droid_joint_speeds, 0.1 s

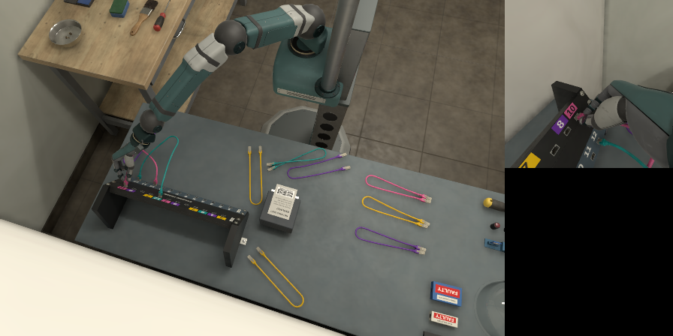R joints -53 60 60 9 62, 520 674 987, -17 66 -73, 99 14 -10, 0, tips 15 43 125, 15 61 125, 6 44 66. Torso joints 670. Base. Camera -75 930 2090, 16 -35 -93, -95 -30 -5

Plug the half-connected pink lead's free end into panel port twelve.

[-0.01, 0.06, -0.09, 0.03, 0.01, 1.00, 0.009, 0.021, 0.001, 0.001, -0.021, 0.000, 0.000, 0.000, 0.000, 0.000, 0.000, 0.000, -0.01]
